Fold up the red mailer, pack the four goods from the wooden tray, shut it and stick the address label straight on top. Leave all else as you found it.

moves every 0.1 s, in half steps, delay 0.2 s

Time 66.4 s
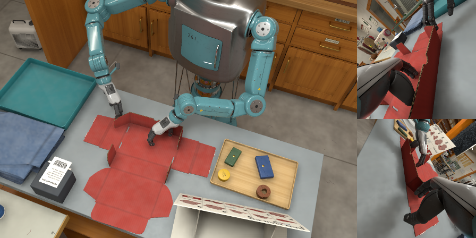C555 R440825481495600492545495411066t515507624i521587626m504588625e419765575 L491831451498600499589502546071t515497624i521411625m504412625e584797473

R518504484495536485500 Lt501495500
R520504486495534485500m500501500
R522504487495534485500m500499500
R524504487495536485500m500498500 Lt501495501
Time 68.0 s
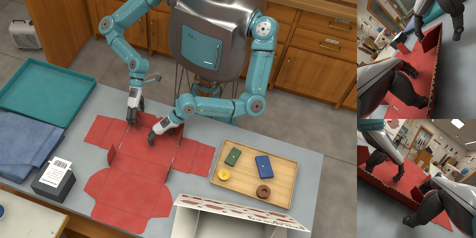C555 R466824474510597478463483409069t515505624i521589625m504588625e432786570 L491831452498600499589502546069t515496624i521412625m504411625e585797473

R499502498i500499501
Rt500503500i500497501m500498500
Rt500506500m500495500 Lt502491501
Rt500506500i500499500
Rt500506500m500495500 Lt502491500
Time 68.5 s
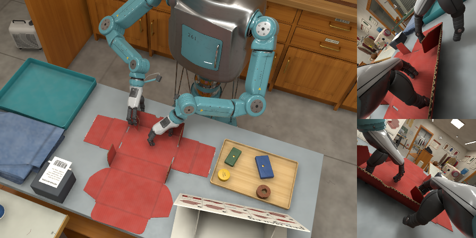C555 R466824474510597477464482408067t515506624i521588625m504588625e432786570 L491831452498600499589502546069t515496625i521412625m504411625e585797473

Rt500505500m500495500
Rt500504500m500495500
Rt500504500m500495500
Rt500504500m500495500
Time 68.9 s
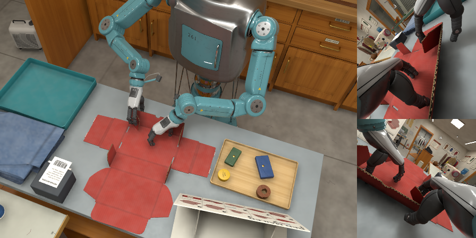C555 R466824474510597477464482408057t516513624i521588625m504581626e432786570 L492831452498600499589502546069t515496624i521412625m504411625e585797473

Rm500495500 Lt502491500
Rt499503500m500495500
Rt499503500m500498500 Lt502490500
Rt500503500m500500499
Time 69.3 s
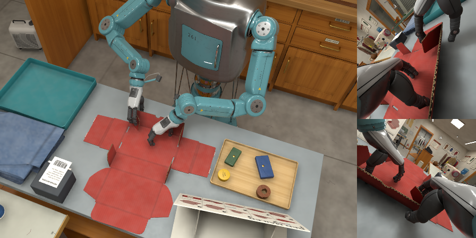C555 R466824474510597477464482408050t516517624i521588625m504576626e432786570 L492831452498600499589502546069t515496624i521412625m504411625e585797473

Rt500503500m500501500 Lt502490501
Rt500503500
Rt500503500
Rt500503500
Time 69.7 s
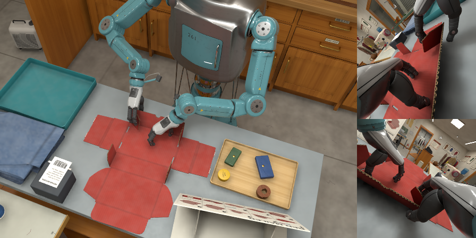C555 R466824474510597477464482408046t515521624i521588625m504575626e432786570 L492831452498600499589502546069t515495624i521412625m504411625e585797473

Rt500503500
hold
Rt500502500 Lt502490501
Rt500502500
Rt500502500
Rt500502500 Lt502489500
Rt500502500
Rt500502500
Rt500502500
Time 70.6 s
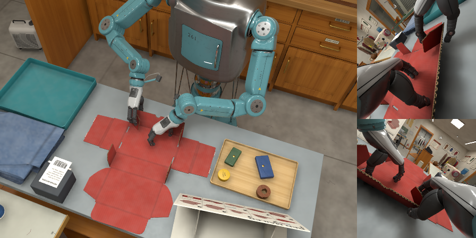C555 R466824474510597477464482408040t516527624i521588625m504575626e432786570 L492831452498600499589502546069t515495624i521412625m504411625e585797473

Rt500502500
Rt499502500
Rt499502500
Rt500502500 Lt503489500
Rt500502500
Rt500502500
Rt500502500
hold
Rt500497500i500499500
Rt500504498i500494500m500497499
Rt501512496i500489500m501494498
Rt502517495i500487500m501493498 Lt502489501
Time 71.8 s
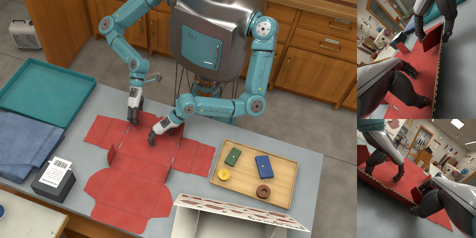C555 R466824474510597477464482408037t515530624i521588625m504575626e432786570 L492831452498600499589502546069t515495624i521412625m504411625e585797473

Rt501508498i500495500m500497499
Rt500506498i500498500m500497500
Rt500505498i500498500m500496499
Rt500504498m500497499
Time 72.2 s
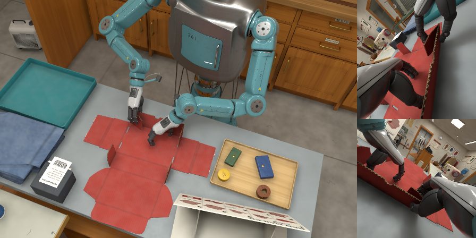C555 R466824474510597478464483408019t516540622i521578625m504571624e432786570 L492831452498600499589502546069t515495625i521412625m504411625e585797473

R499500498t500502500i500499500m500499500
R499498498t500499500i500502500m500501500
R496494499t500498500i500503500m500503500
R494490501t500497500i500504500m500503500
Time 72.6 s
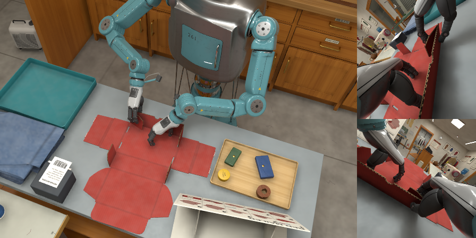C555 R466824474510597478464483408017t516540621i521576625m504570624e432786570 L492831452498600499589502546069t515495625i521412625m504411625e585797473

R485482503t500497500i500504500m500503500 Lt502489500
R474470506t500496500i500504500m500504500
R468442507t500479502i500510500m500510501
R466410506502498500500t500468502i500516500m500515501
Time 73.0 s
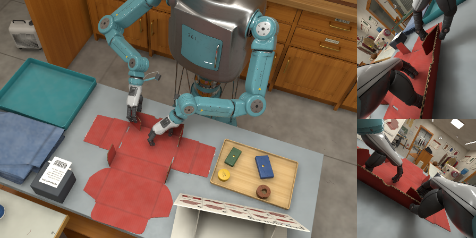C555 R464821475510597478464482408026t516536622i521581625m504573624e430784571 L492831452498600499589502546069t515495625i521412625m504411625e585797473

R459414484506480508500t500462500i500518499m500518501
R448444453512458517500t500476500i500514499m500516500
R441470428515444522500t500490500i500506500m500509500
R442484423515438522500i500499501
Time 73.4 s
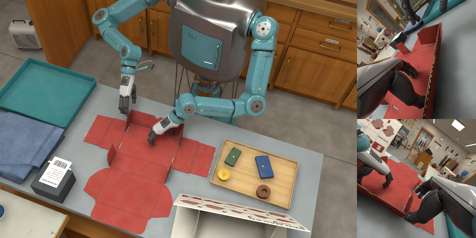C555 R456805474508598481474484405078t516502624i521599625m504590625e424772568 L492831452498600499589502546068t515495624i521412625m504411625e585797473

R442490423515436522500i500495501
R442492423515438524500i500495500
R460494443510454519500i500500499
Ri500500499
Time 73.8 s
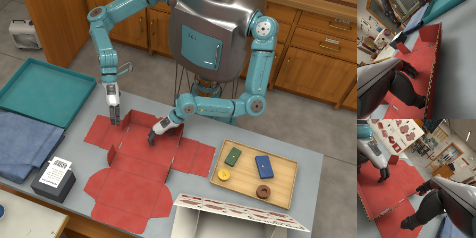C555 R443801458497600495520496402085t515497624i521598626m504596625e426762551 L492831452498600499589502546068t515495624i521412625m504411625e585797473

R495502497500496502500i500501498 Lt502489500
hold
hold
R499504498 L493522513
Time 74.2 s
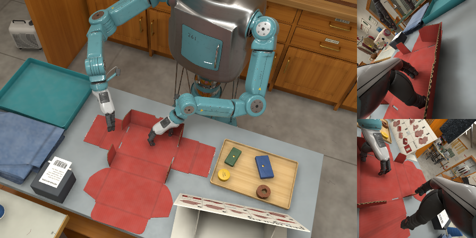C555 R439800454492600497535500406083t515497624i521594627m504596625e428760548 L492831452498600499589502546068t515495624i521412625m504411625e585797473

L482522531497502503500
L473522543499504504500
L470520550t511489501
L470520550499502504500t514490501
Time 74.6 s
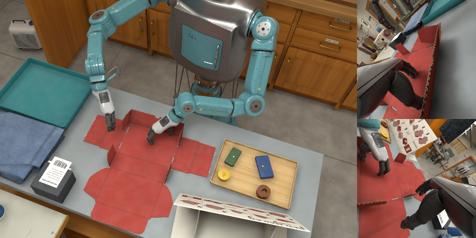C555 R439800454492600497535500406084t515497624i521596625m504596625e428761548 L490832455499600498589502545068t507494623i521412625m504412625e582798474

L471520551t515492501
L479520538t517494502
L491520520501500504500t518496502
Lt518497501
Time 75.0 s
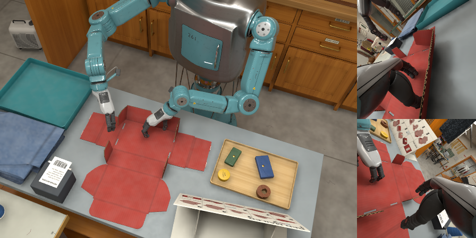C555 R439800454492600497535500406084t515497624i521596625m504596625e428761548 L484831464499600498590502543063t508490623i521412625m504411625e577799477

L500522508t518498501
Lt519499500
Lt517500500
Lt516501500
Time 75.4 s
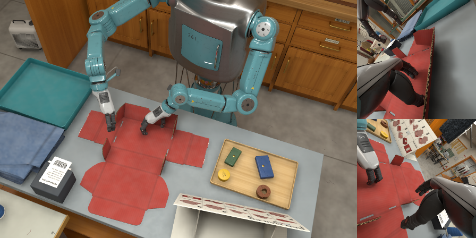C555 R439800454492600497535500406084t515497624i521596625m504596625e428761548 L483831464498600498591503542063t513490625i521412625m504411625e577799477

Lt514501500
Lt513502500
Lt512503500 B500499501
Lt511503500 B500498502
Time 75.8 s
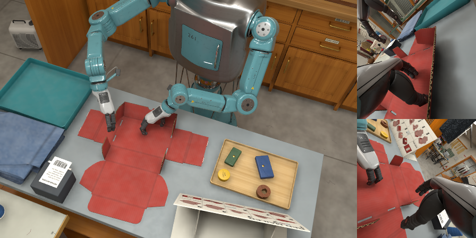C555 R439800454492600497535500406084t515497624i521596625m504596625e428761548 L483831464498600498591503542064t518491625i521412625m504411625e577799477

L502524509500500502500t510504500 B500497503
Lt510505500 B500495505
L504524509500500502500t509505500 B500493507
L504524507501502502500t509506500 B500492509
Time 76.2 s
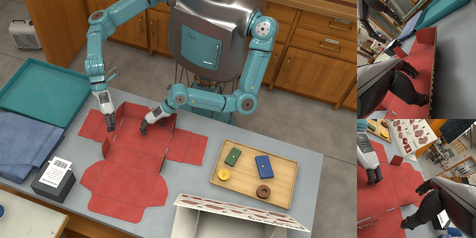C555 R439800453492600497535500406084t515497624i521596625m504596625e427761547 L483831464498600498591503542065t518491625i521412625m504411625e577799478

L506524508501504502500 B500490510
Lt508507500 B500489511
L506524508500502502500t507508500 B500488512
L506524508500504502500t507508500 B500487514
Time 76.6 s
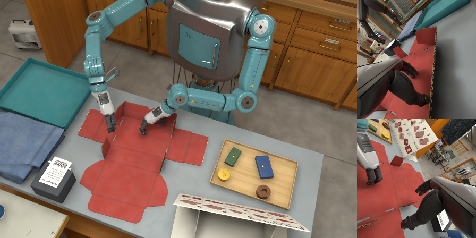C555 R439800452492600497538500407084t515497624i521596625m504596625e424761546 L483831464498600499591502542065t518492625i521412625m504411625e577799481

L508524508500506502500t507509499 B500486515
L509524506500506502500 B500485515
L509524506500506502500t507510499 B500485515
L509522506500504502500t506510500 B501485516
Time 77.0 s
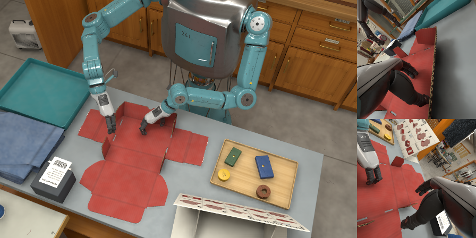C555 R439801451492600496542500409084t515497624i521596625m504596625e420761543 L483831465498600499591503542066t517492625i521412625m504411625e576798484

L511522507500506502500t506510500 B501484517
L511522507500506502500t505510500 B500484517
L511524507500506502500 B500484516
L511524507500506502500t504511499 B500485515
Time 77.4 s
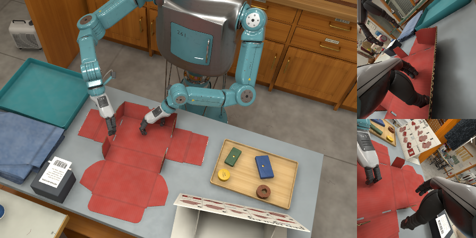C555 R439801448492600496546500411084t515497624i521596625m504596625e415761540 L483831464497600498591503542067t518493625i521412625m504411625e576798488

L509524504502506500500 B500486515
L511524505502504500500t503510499 B500486515
L511524505500504502500 B500487514
L511522505500504502500 B500488512
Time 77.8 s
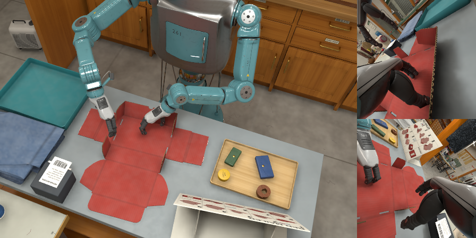C555 R439801447492600495551500414084t515497624i521596625m504596625e411761537 L483831465497600499591503542068t517494624i521412625m504411625e575797492

L511522505500504502500t502510499 B500490510
L509522504500504502500 B501491509
L509522504 B501492508
L510522502500502500500t501510500 B500494507
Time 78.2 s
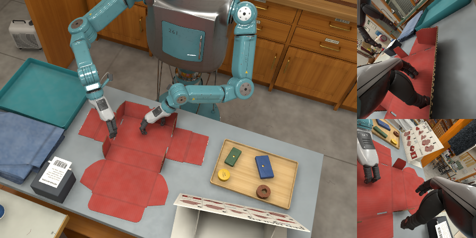C555 R439801445493600495554500416084t515497624i521596625m504596625e408761534 L483831465497600499590503543068t517495624i521412625m504411625e575797495

Lt501509500 B499496505
B500497503
L509522504500500502500t500507499
hold
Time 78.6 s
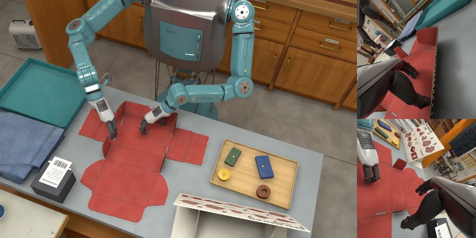C555 R440800445493600495555500417084t515497624i521596625m504596625e407761533 L483831465498600499590503543071t517497625i521412625m504411625e574796496

Lt500505499
hold
L508522502t499504500
hold
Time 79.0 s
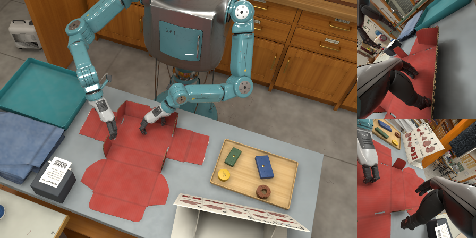C555 R439800444493600495555500417084t515497624i521596625m504596625e407761533 L483831465498600499590503543071t516498624i521412625m504411625e574796496

Lt499503500
hold
Lt498503500
Lt498502500
hold
R497506493495488503500t500505500i500495500m500495500 L497496495500504500500t498508499i500494500m500494500
R494514484485464511500t500510500i500489500m500490500 L492484492500512500500t498515498i500488500m500488500
R489520477478446515500t500512500i500488500m500488500 L486478489499522504500t499516498i500486500m500486500
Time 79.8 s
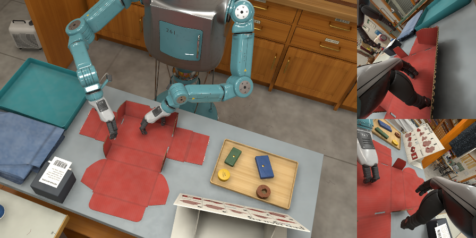C555 R439801444492599493558499419082t516498624i521595625m504596625e407761533 L483831465499600500591501542073t515498624i521410625m504410625e573796495

R485522476475440517500t500511500i500488500m500488500 L484488490499530504500t501507499
R486524474474438516500t500511500i500488500m500488500 L480498489500534502500t501500501
R484528474473438518500t500510500i500488500m500488500 L478502489500536502500
R487536478478450515500t500510500i500490500m500489500 L480502487500536502500
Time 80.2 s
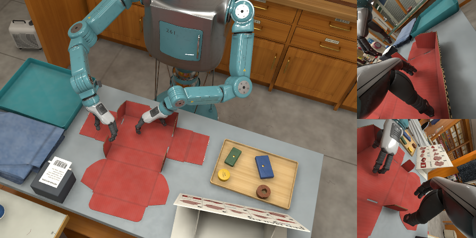C555 R436805438488595472587497450054t516512625i521580625m504581625e410763531 L479829463498600500597502523096t515511623i521397625m504397625e571792491

R495550488487470509500t500509500i500495500m500495500 L482502490500534502500
R499562498495488505500t500500499 L481506491500532502500
R498564500t500508498i500492499m500496499 L485514492500526502500
R498552500t500502500i500499500m500498500 L491524496500516500500
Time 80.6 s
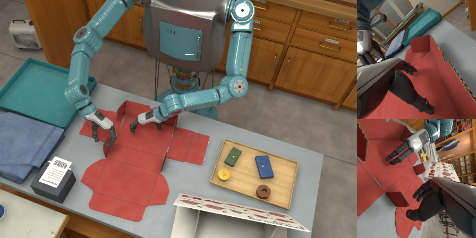C555 R434815435489591459596499473034t516522624i521571625m504571625e415767528 L475829461497600500600503498096t515510624i521397625m504397625e564787488

R500526500t500507499i500496499m500497499 L497534497
Rt499498501i500503500m500501500 L500532500
Rt499499500 L506532499
Rt500498501 Lt499495501
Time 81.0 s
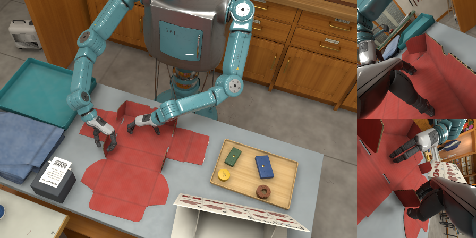C555 R434821435489591459596500473027t516526624i521567625m504569625e417770528 L473832460496600500599504491096t516513623i521397625m504397625e561787489

R499504496 Lt499494502m500498501
hold
Lt499493502
Lt499492502m499498501
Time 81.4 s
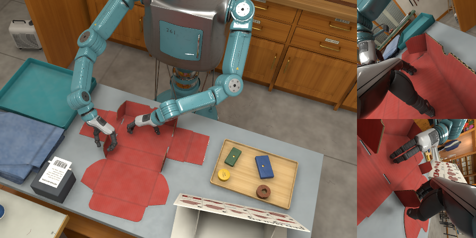C555 R434822435489591459596500473031t515524624i521569625m504570625e418770528 L473832460496600500600504491096t516513623i521397625m505397625e561787489

Rt500506500i500497501m500496501 Lm499497501
Lt498491502
Rt500506500i500496500m500495500
Rt500505500i500493500m500494500 Lt498490503
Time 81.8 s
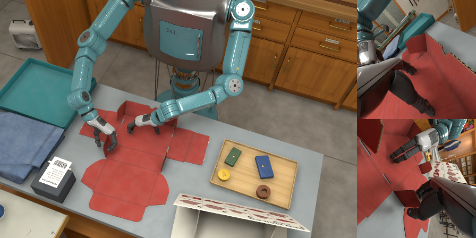C555 R435822435489591459596500473025t515528625i521568626m504567626e418770528 L473832460496600500600504491096t516513623i521397625m505397625e561787489

Rt500504500m500494500
Rt500504500i500494500m500494500 Lt498489503
Rt500505500i500493500m500494500
Ri500494500m500494500 Lt498489502
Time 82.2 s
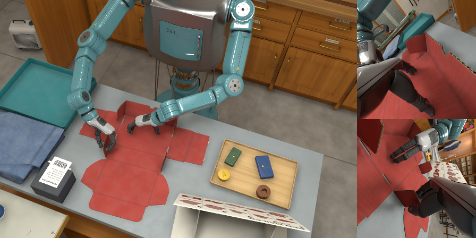C555 R435821435489591459596500473012t516533625i521560626m504560626e418770528 L473832460496600500600504491096t516512623i521397625m504396625e561787489

Rt499505500i500493500m500494500
Rt499505499i500493499m500494499 Lt498488503
Rt500505499m500495499
Rm500498499 Lm498498501
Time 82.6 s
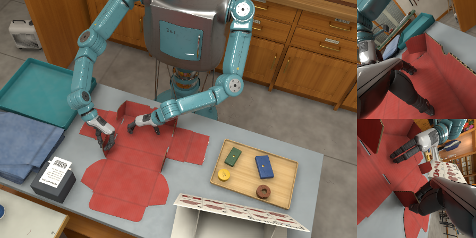C555 R435821435489591459596500473001t515538625i521554626m504554626e418770528 L473832460496600500600504491096t516512623i521397625m504396625e561787488

Rt502515494i499490495m500496497 Lt497487502
Rt503525489i499483492m500493496
Rt503528487i498481491m501492496
Ri500481491 Lt499492502i500502500m500501500
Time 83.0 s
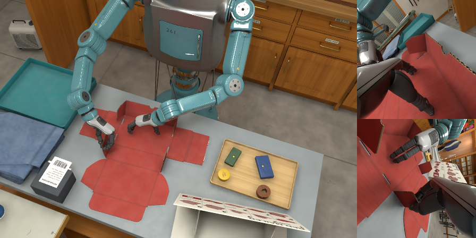C555 R435822435489591459596500473000t515539624i519552625m504552625e418770528 L473832460496600500600504491096t515511623i521397625m504396625e561787488

Lt500492502i500503501m500502500
Rm500492495 Lt500494502i500502501
Lt500494502i500500501
R498498500 Lt500495502i500499500m500500501
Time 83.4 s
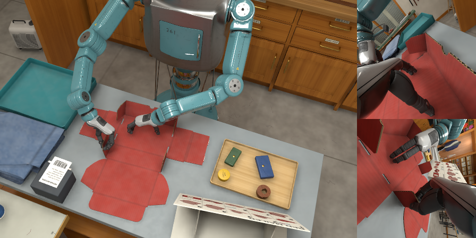C555 R435821435489591459596500473000t516540624i521552625m505552625e418770528 L473832460496600500600504491096t516513623i521399626m505397625e561787488

R501490504 Lt499494502
R504484509 Lt499490503i500502501m499502501
R505482514 Lt499491503i500502501m499501501
R506480520e468494521 Lt499493502i500501500
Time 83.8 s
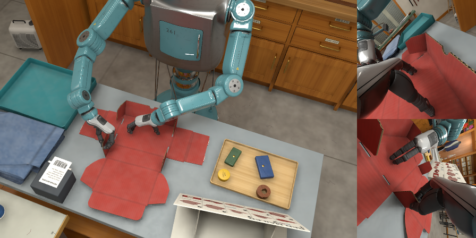C555 R435820436489591459596500473000t516540624i521552625m505552624e416770529 L473832460496600500600504491096t516513623i521399626m505397625e561787489

R509480531 Lt499494502i500499500m499500501
R509482531 Lt499495502
R506484520 Li500497499
Rm500493497 Lt499495501i500497499
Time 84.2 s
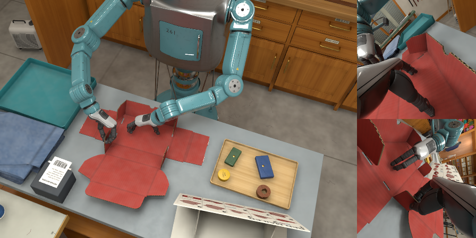C555 R437817442488590459596500473000t516539624i521552625m505552624e409770535 L473832460496600500599504490096t516513623i521400626m506397625e561787489

Lt499492502i500499500m498501501
R502492499 Lt499488503i500502500m498502501
R504492507500500500500
R509494523496502501500 Lt499490503i500501500
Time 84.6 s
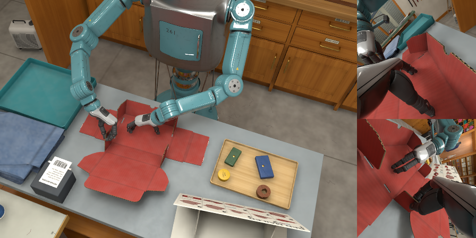C555 R437817443488590459596500473000t516539624i521552625m504552624e408770536 L473832460496600500599504490096t516513623i521400626m506397625e561787488

R512498536494504501500 Lt499492503i500498500m498502501
R515502543494502501500 Lt499494502i500497500m498501501
R517510543494500501500
R519516542493500503500 Lt499492502i500501500m498502501
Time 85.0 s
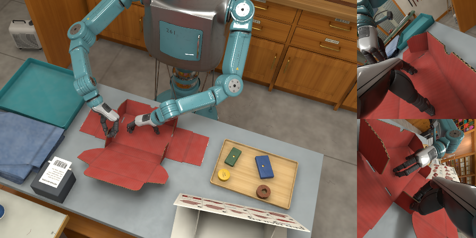C555 R439816449486588455596500471000t515539624i521551625m504552624e403772543 L473832460496600500599504490096t517512623i521399626m506396625e561787488

R521522542493500503500 Lt498489503i500503501m498503501
R521530540494500501500 Lt499488503
R518534537494500501500 Lm498504501
R516540535496498501500
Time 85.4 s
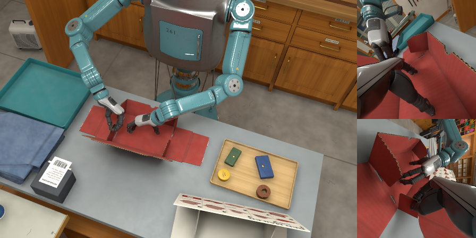C555 R443818456484584448596500471000t514540624i521552625m504552624e399774551 L473832460496600500599504490096t517512623i521402627m506396625e561787488

R514540528498498501500 Lt499490503i500501500m498503501
R509538514t505527487m501494498
R503532505
Lt499492502i500498499
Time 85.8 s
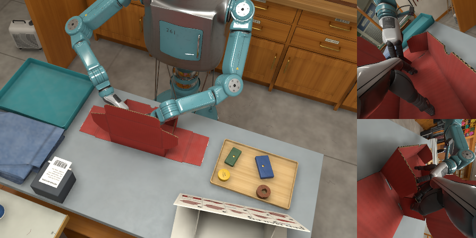C555 R445823461483581444596500471000t514540624i521552625m504551624e398777556 L473832460496600500599504490096t516512623i521403627m506396625e561787488

Lt499493502i500497499m499502501
Lt499494502i500496499
Lt499491502i500498499
L507508497t499494502i500496499m499501500
L508458500t500505498i500487495m499492496
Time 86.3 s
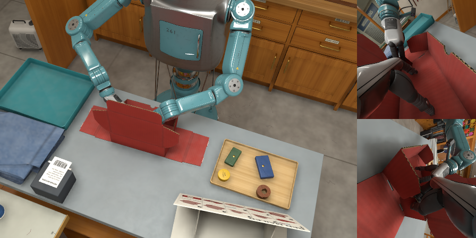C555 R445823461484581443596499471000t514541623i521553626m505552625e398778557 L473832460496600500599504490096t516512623i521402627m505396625e561787488

L505404503t500521488i500475487m499482489
Rt504525488m500492496 L505372505t500528482i500472482m499479487
L519384507502488500500t499520486m500480487
L554418505503464495500i500487489m501486490
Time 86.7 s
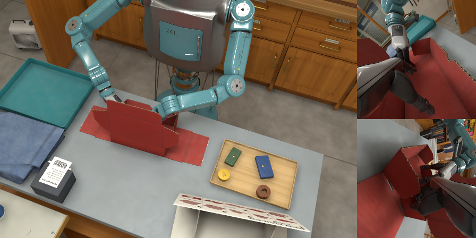C555 R445823461484581444596499471000t514541623i521553626m505551625e398777557 L475819461497600500600503491096t516522619i521386620m504390621e564782485

L588452502506444491500t499503497i501488491m500491494e583494497
R501522502 L604480502508434492500t500501498i500496497m500496498
L605490500508432492500i500499499
L605496500509432490500i500501501m500501500
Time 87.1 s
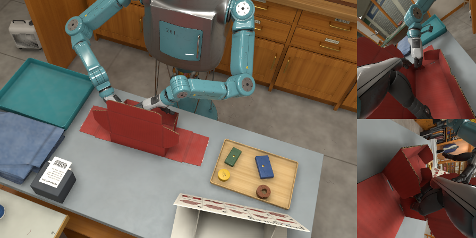C555 R445824461484581444596499471000t514540623i521553626m505551625e398777557 L489803462500600502598499521096t515536607i521370606m504370608e579780483

L607496499509432490500m500501500
L607496499509432490500
L607498499507432487500
L610502497508432485500
